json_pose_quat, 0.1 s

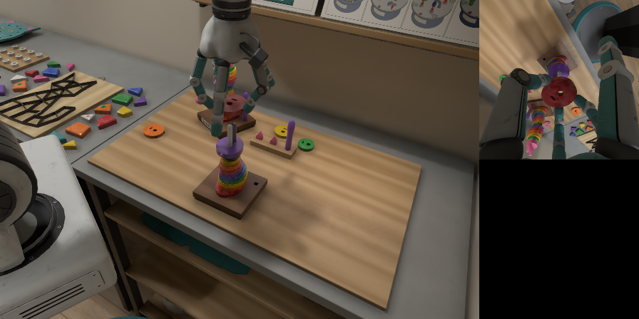R 448 38 258, -1 0 -100, -44 90 0, 54, tips 0 -35 146, 94 -31 144, 21 28 147, -20 28 146, -99 -33 140. Base. Camera 157 -409 570, 44 62 -65, 83 -56 3
{"arm": {"position": [0.448, 0.038, 0.258], "rotation": [0.003, 0.226, -0.974, 0.001], "gripper": 0.054, "thumb": [0.000, -0.035, 0.146], "index": [0.094, -0.031, 0.144], "middle": [0.021, 0.028, 0.147], "ring": [-0.020, 0.028, 0.146], "little": [-0.099, -0.033, 0.140]}, "base": [0.000, 0.000, 0.000]}

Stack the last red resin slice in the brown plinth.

{"arm": {"position": [0.448, 0.039, 0.252], "rotation": [0.003, 0.222, -0.975, 0.002], "gripper": 0.039, "thumb": [0.000, -0.025, 0.143], "index": [0.094, -0.030, 0.144], "middle": [0.017, 0.020, 0.144], "ring": [-0.016, 0.022, 0.143], "little": [-0.099, -0.032, 0.141]}}
